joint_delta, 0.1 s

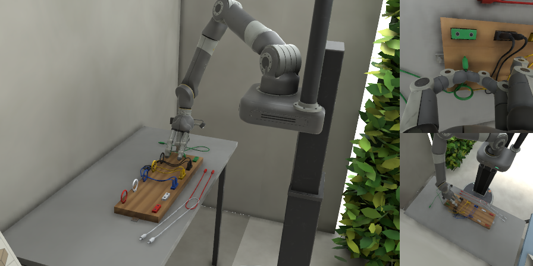R joints 45 65 18 105 -27 23 -112, 481 -189 59, 0 19 -98, 0 98 19, 0, tips 0 -11 158, 30 103 173, 0 7 161, -30 94 176. Torso joints 976. Base. Camera -93 1482 851, 26 -89 -37, -95 -30 6

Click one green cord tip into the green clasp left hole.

R497489498513498493502500t500524481i500505497m500463465r500500500 B500500500
